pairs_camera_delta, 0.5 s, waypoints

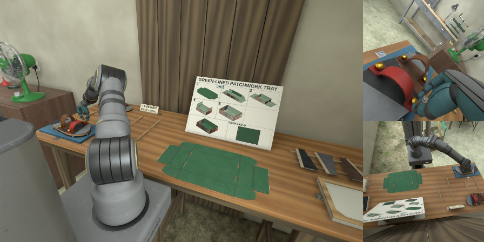R -500 -12 936, -3 89 45, -93 -19 32, 6, tips 13 26 104, 13 52 106, 6 37 62. Base. Camera 486, 3 -89 -45

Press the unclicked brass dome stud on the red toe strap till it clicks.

position x=+0 y=+1 z=+0 grip=-6 thumb thumb_x=+1 thumb_y=+9 thumb_z=-2 index index_x=+2 index_y=-12 index_z=-3 middle middle_x=+0 middle_y=+0 middle_z=-1 | base forward=+0 left=+0 turn_left=+0.0
